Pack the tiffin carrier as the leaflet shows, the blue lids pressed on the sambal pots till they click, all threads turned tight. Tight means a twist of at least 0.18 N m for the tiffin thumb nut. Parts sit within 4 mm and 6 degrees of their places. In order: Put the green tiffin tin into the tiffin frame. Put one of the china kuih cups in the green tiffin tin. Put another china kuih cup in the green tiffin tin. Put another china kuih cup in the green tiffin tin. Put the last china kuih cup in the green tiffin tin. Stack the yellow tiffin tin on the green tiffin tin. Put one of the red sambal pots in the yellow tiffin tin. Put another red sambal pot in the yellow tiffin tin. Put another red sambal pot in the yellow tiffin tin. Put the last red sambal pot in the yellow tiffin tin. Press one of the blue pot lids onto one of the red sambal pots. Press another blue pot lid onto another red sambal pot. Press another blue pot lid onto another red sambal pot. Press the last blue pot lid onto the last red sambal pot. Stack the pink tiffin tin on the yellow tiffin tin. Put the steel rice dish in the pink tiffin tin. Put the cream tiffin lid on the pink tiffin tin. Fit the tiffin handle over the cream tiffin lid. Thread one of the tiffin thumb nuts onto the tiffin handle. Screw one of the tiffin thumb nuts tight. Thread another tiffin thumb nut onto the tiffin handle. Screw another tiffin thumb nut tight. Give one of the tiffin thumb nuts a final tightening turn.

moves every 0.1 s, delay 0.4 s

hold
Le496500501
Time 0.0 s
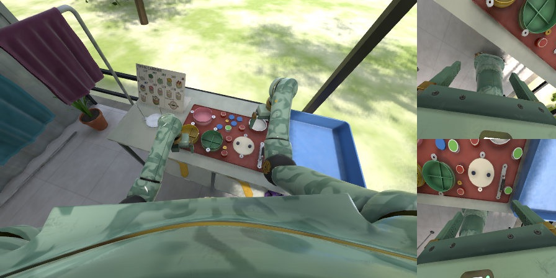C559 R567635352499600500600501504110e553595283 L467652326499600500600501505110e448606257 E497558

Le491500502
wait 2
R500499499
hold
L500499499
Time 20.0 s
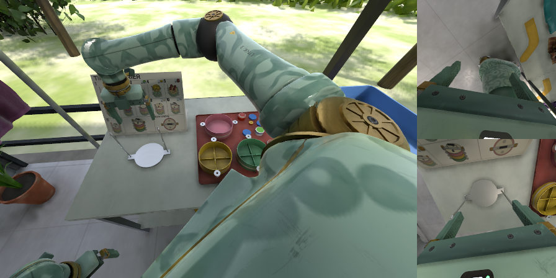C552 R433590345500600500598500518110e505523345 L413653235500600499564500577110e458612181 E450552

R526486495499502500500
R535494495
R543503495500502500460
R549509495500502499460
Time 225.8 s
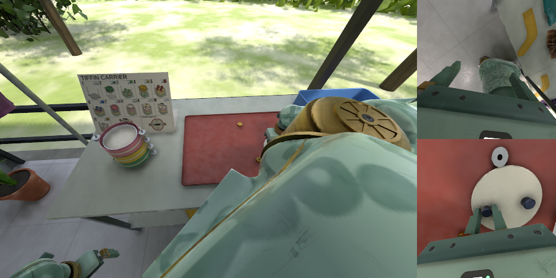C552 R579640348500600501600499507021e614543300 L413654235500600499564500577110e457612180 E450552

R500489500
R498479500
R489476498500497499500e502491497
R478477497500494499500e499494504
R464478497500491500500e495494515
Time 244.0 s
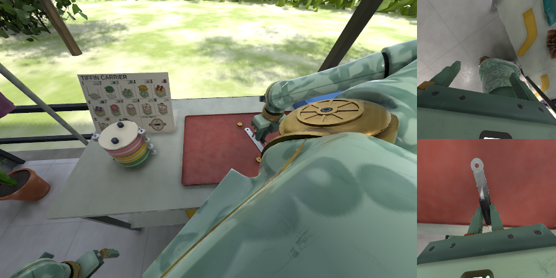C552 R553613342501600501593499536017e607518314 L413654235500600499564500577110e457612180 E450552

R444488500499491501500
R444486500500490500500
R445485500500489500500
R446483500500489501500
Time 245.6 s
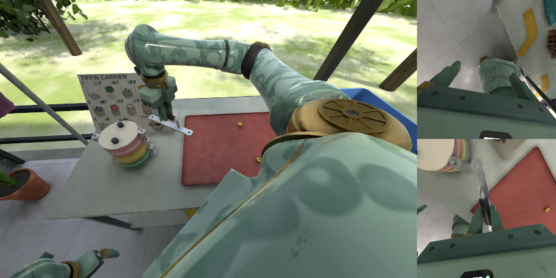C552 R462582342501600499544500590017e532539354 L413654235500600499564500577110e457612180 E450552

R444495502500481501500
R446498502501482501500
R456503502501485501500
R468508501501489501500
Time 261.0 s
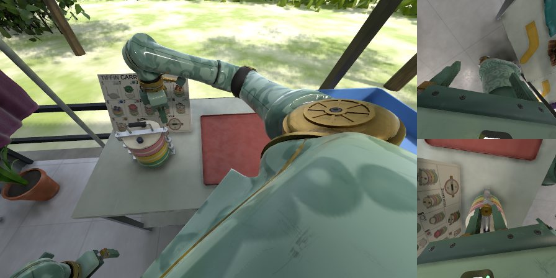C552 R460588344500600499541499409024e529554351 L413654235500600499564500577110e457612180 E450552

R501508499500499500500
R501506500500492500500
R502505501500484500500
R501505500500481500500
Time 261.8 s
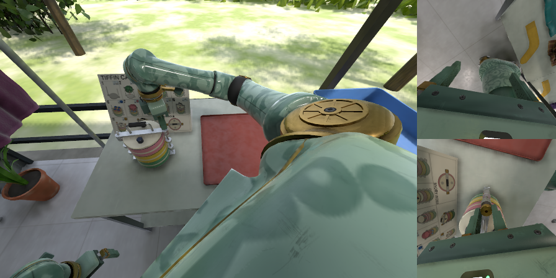C552 R457595343500600499551499414024e527560349 L413654235500600499564500577110e457612180 E450552

R501499500501500500500
hold
R501499500500500500500
hold
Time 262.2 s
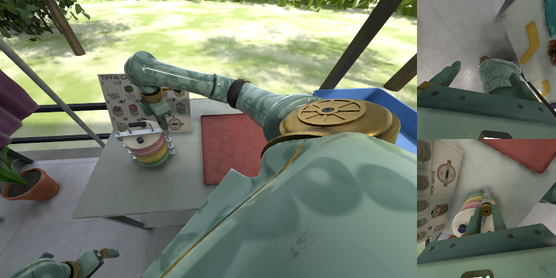C552 R457597343500600499565499424024e527562348 L413654235500600499564500577110e457612180 E450552

R501500500
R501503500
R501507500500504500500
R501506500500522500500
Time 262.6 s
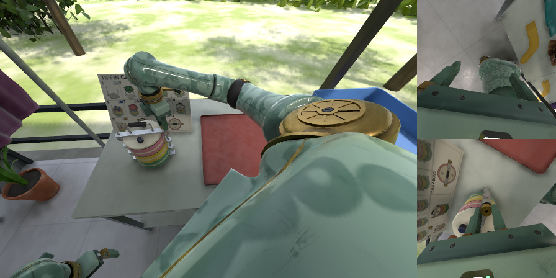C552 R457597343500600499565499424024e527562348 L413654235500600499564500577110e457612180 E450552

R501505500500542500500
R501504500500552500500
R501503500499554500500
R501502500499553500500
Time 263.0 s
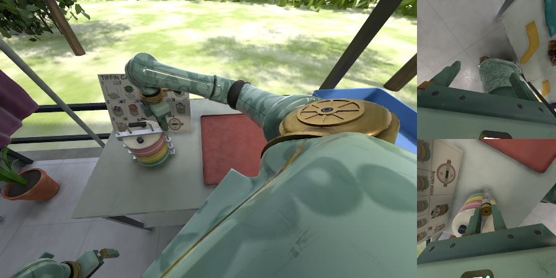C552 R457598343500600499564500423024e527563348 L413654235500600499564500577110e457612180 E450552

R501502500499554500500
R501502499499554500500
R501502499499555500500
R501502499499554500500
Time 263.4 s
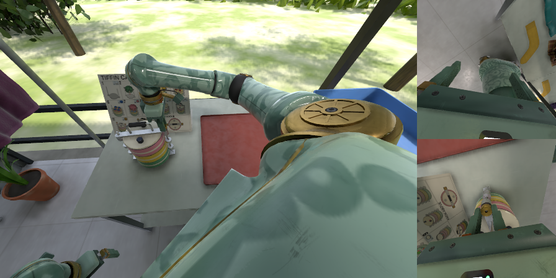C552 R457598343500600500501500400024e528558350 L413654235500600499564500577110e457612180 E450552

R501502499499553500500
R501502499499554500500
R501502499499554500500
R501501499499555500500
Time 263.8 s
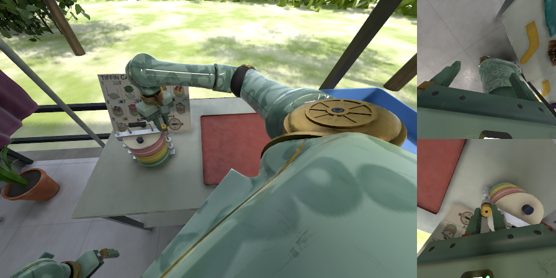C552 R457598343500600500429500430024e529552351 L413654235500600499564500577110e457612180 E450552

R501502499499555500500
R501502499499553500500
R501502499499554501500
R500502499499554501500
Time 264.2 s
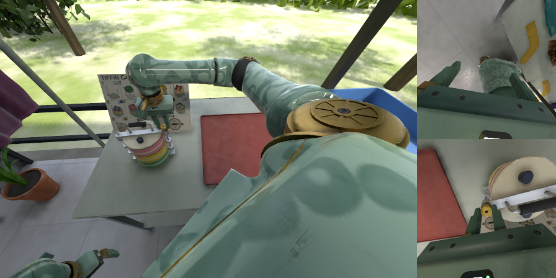C552 R457598343500600500400500500024e529548353 L413654235500600499564500577110e457612180 E450552

R500502499499554500500
R500502499499554500500
R500502499499553500500
R500501499499554501500
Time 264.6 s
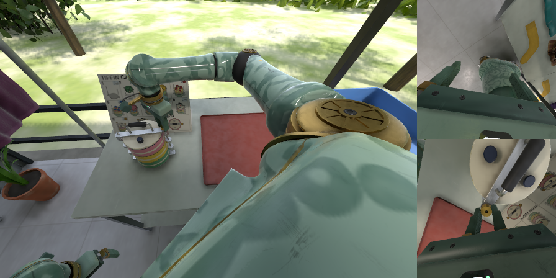C552 R457598343500600500430500571024e529543353 L413654235500600499564500577110e457612180 E450552

R500501499499554501500
R500502499499554500500
R500502499499554500500
R500502499499553501500
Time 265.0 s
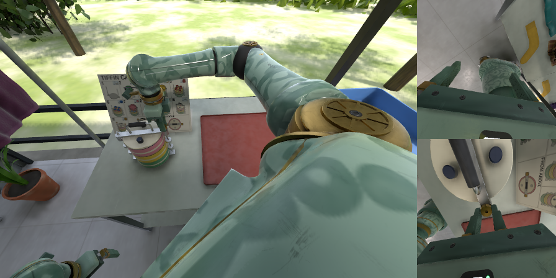C552 R457598343501600500502500600024e529539354 L413654235500600499564500577110e457612180 E450552

R500501499499553501500
R500501499499553500500
R500502499499550500500
R500502499499532501500
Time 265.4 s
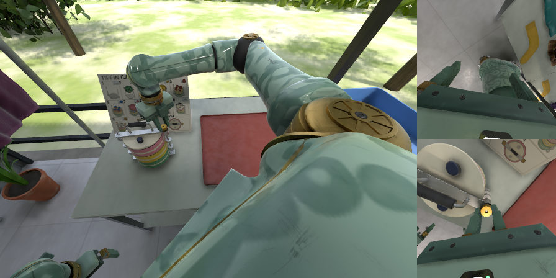C552 R457598343500600500573500569024e528535354 L413654235500600499564500577110e457612180 E450552

R501502499500512500500
hold
hold
R500499500500500500500
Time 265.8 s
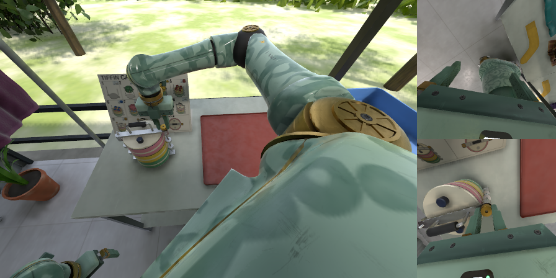C552 R457598343501600500600499499024e528530354 L413654235500600499564500577110e457612180 E450552

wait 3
R500500500500500500510
R500500500500500500509
hold
R501501499
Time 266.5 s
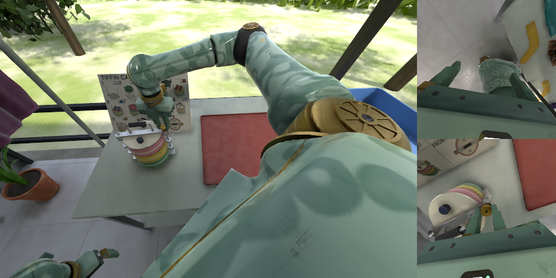C552 R457598343500600500599499488024e528530353 L413654235500600499564500577110e457612180 E450552

R501502499500498500500
R501502499500482500500
R500501500500462500500
R500501500500450500500
R501500500500448500500
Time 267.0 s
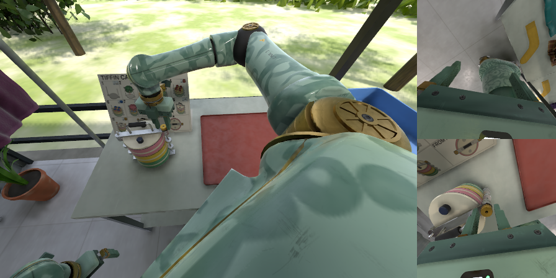C552 R457598343501600500599499488034e528530353 L413654235500600499564500577110e457612180 E450552

R501499500500447500500
R500499500501447500500
R500500500501447500500
R500500499500447500500
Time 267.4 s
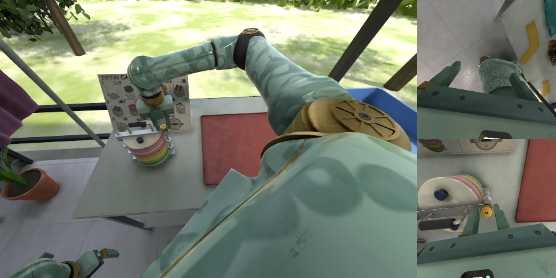C552 R457599343500600499594500534033e528533354 L413654235500600499564500577110e457612180 E450552

R500500499500448499500
R500500500501448499500
R500500500501447500500
R501500500500447500500
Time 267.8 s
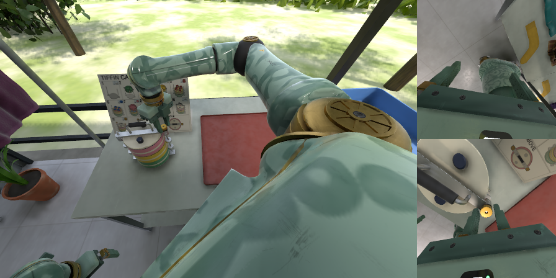C552 R457599343500600500541500591033e529537354 L413654235500600499564500577110e457612180 E450552

R501499500500447500500
R500499500500447500500
R500500499501447500500
R500500500501447500500
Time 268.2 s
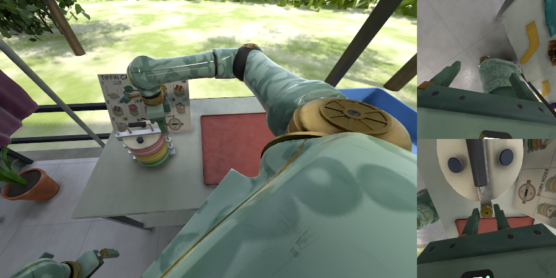C552 R457599343500600499465501594033e529541353 L413654235500600499564500577110e457612180 E450552

R500500500501448500500
R500500500500448500500
R501499499500447500500
R501499499501447500500
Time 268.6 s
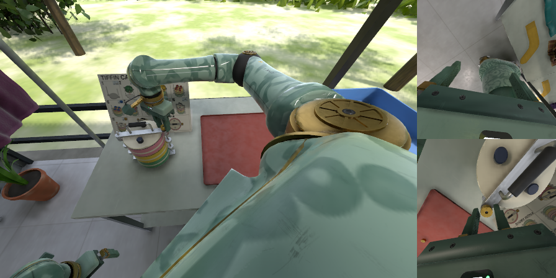C552 R457599343500600499409501542033e529545353 L413654235500600499564500577110e457612180 E450552

R500500500501448500500
R500500500500447499500e498514496
R500500500500447499500
R500500500500448500500
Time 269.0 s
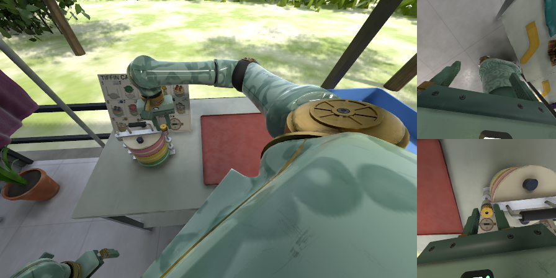C552 R457599343500600499406500465033e529549352 L413654235500600499564500577110e457612180 E450552

R500500499501448500500
R500500499501447500500
R500499500500447500500
R501499500500449500500
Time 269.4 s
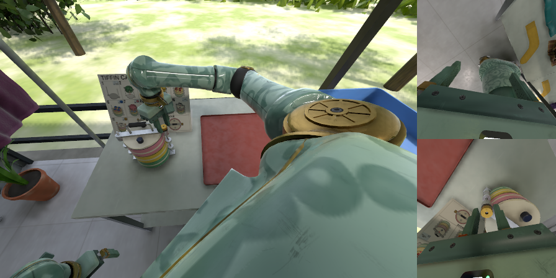C552 R457599343501600499458499409033e528555351 L413654235500600499564500577110e457612180 E450552

R501500500500465500500
hold
hold
R500500499500500500481
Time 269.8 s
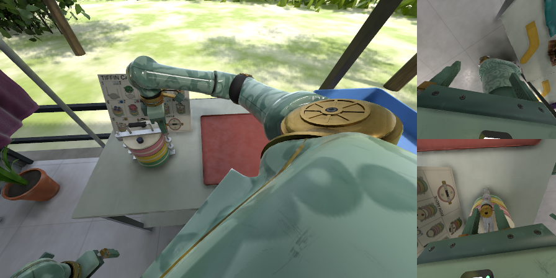C552 R457599343500600499535499406033e528559349 L413654235500600499564500577110e457612180 E450552

hold
hold
hold
R500499499500502500500
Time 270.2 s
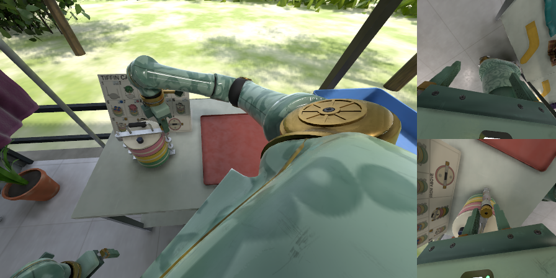C552 R457599343500600499562499422033e528561349 L413654235500600499564500577110e457612180 E450552

R500499499500519500500e500498501
R500499499500540500500
R500499499500552500500
R500499500500556500500
R500499500500557500500
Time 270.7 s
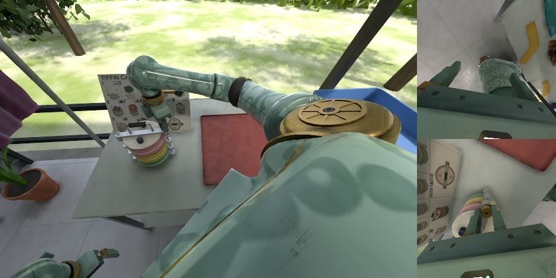C552 R457599343500600499562499421023e528561348 L413654235500600499564500577110e457612180 E450552

R500499500500556500500
R500499500500556501500
R500499500500556501500
R500499500500556501500
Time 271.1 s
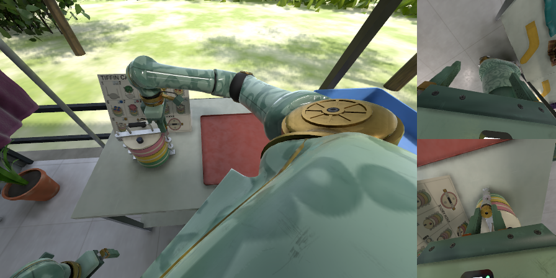C552 R457599343500600499497499400023e528556350 L413654235500600499564500577110e457612180 E450552

R500499500500556501500
R500499500499556501500
R500499500499556501500
R501499500500555501500
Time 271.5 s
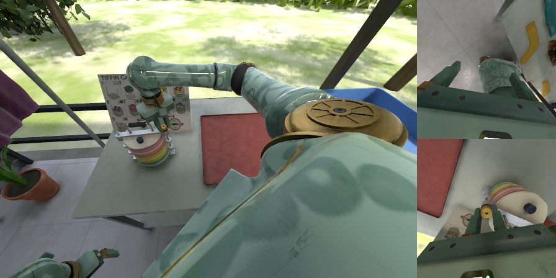C552 R457599343501600500424500435023e529551352 L413654235500600499564500577110e457612180 E450552

R501499500500556501500
R501499500500556501500
R501499500500557501500
R501499500500556501500
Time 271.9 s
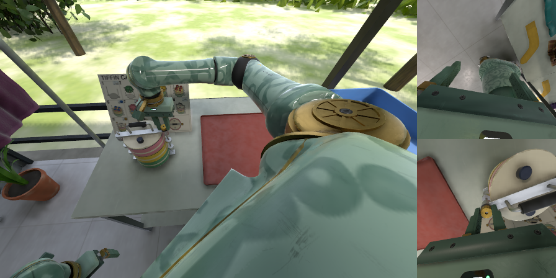C552 R457599343501600499401501512023e529546353 L413654235500600499564500577110e457612180 E450552

R501499500500556501500
R501499500500555501500
R501499500500556500500
R501499499500557500500
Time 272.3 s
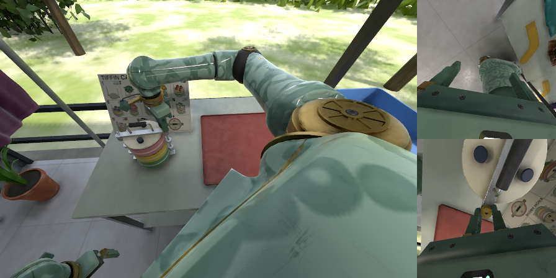C552 R457599343501600499442501581023e529542353 L413654235500600499564500577110e457612180 E450552

R501499499500556501500
R501499499500555501500
R501499499499555501500
R501499499499556501500
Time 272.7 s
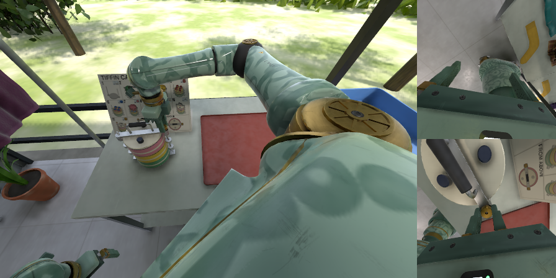C552 R457599343501600500521500598023e529537354 L413654235500600499564500577110e457612180 E450552

R501499499499555501500
R501499499499538501500
hold
R501499499500503500500
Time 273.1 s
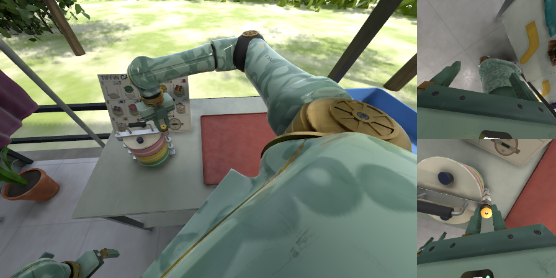C552 R457599343501600500586500551023e528533354 L413654235500600499564500577110e457612180 E450552

hold
hold
R501499499500499500510
R501499499500499500509
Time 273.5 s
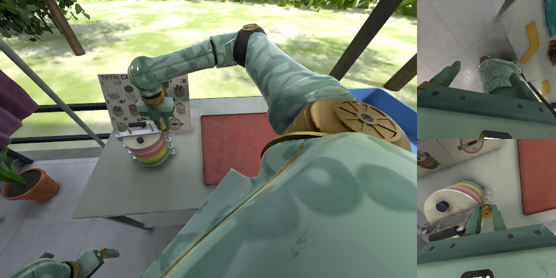C552 R457599343501600500600499499023e528530353 L413654235500600499564500577110e457612180 E450552

hold
R500499499
R500499499500498500500
R500499500500482500500
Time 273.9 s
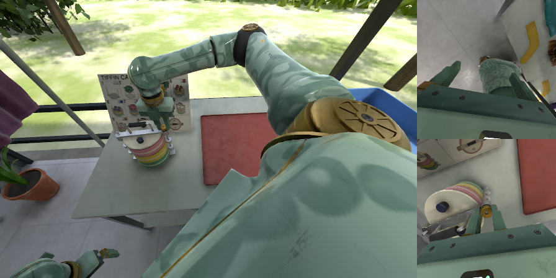C552 R457599343501600500600499498023e528530353 L413654235500600499564500577110e457612180 E450552

R500500500500462500500
R500500500500450500500
R500500500500447500500
R500500500500447500500
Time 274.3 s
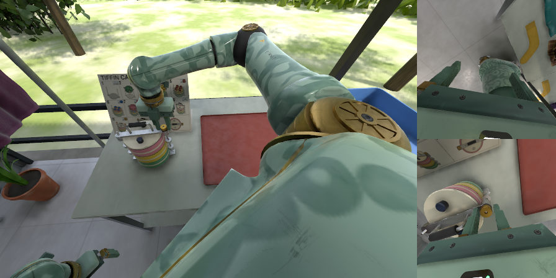C552 R457599343501600500600499500032e528530353 L413654235500600499564500577110e457612180 E450552

R501500500500448500500
R501499500501447500500
R500499499501448500500
R500500499500447500500
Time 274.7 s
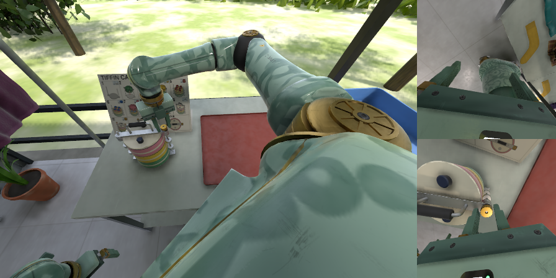C552 R457599343500600499579500561032e528534354 L413654235500600499564500577110e457612180 E450552

R500500499500447500500
R500500500501448500500
R500500500501448500500
R500499500501447499500
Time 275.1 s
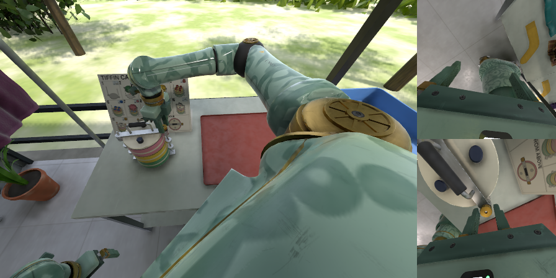C552 R457599343500600499513501599032e529538354 L413654235500600499564500577110e457612180 E450552

R500499500501447499500
R501500499500447500500
R501500500500448500500e501514498
R501500500500447500500
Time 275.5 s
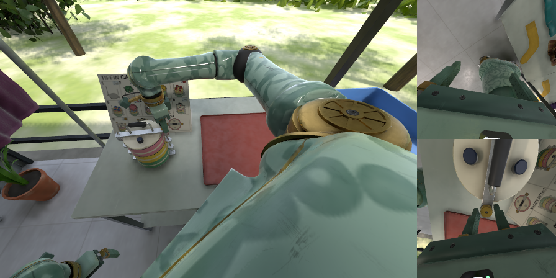C552 R457599343500600499440501580032e529542353 L413654235500600499564500577110e457612180 E450552

R500500500501448500500
R500499500501447500500
R500499499500447500500
R500500499500447500500
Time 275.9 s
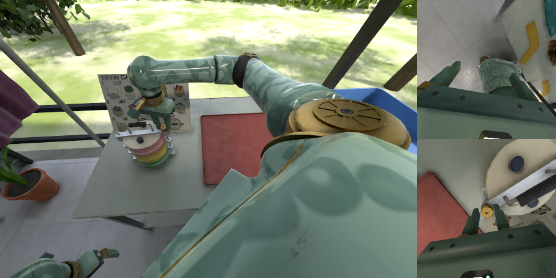C552 R457599343500600499401500513032e529547353 L413654235500600499564500577110e457612180 E450552

R500500500501447500500
R500499500501447500500
R500499500500447499500
R501500499500448499500
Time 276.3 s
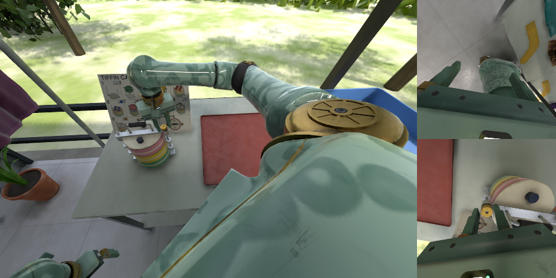C552 R457599343500600499421500439032e529551352 L413654235500600499564500577110e457612180 E450552

R500500499500447500500e498515495
R500500500500447500500
R501500500500449500500
R501500500501465500500
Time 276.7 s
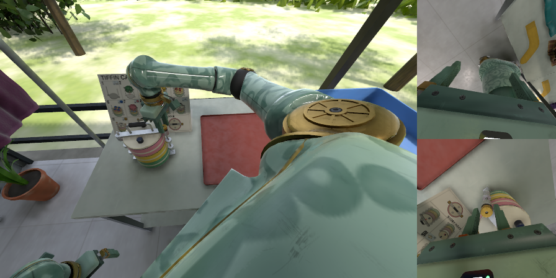C552 R457599343501600499487499401032e528555351 L413654235500600499564500577110e457612180 E450552

R500500499501485500500
hold
R500499500500500500481
hold
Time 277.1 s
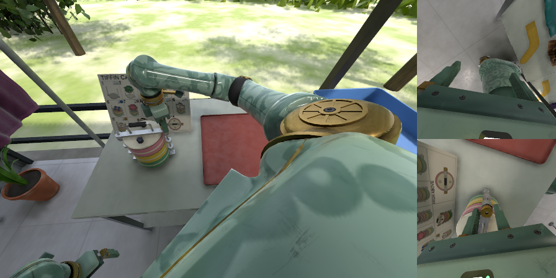C552 R457599343500600499560499420032e528561349 L413654235500600499564500577110e457612180 E450552

hold
hold
R501499500500502500500
R501499500500519500500
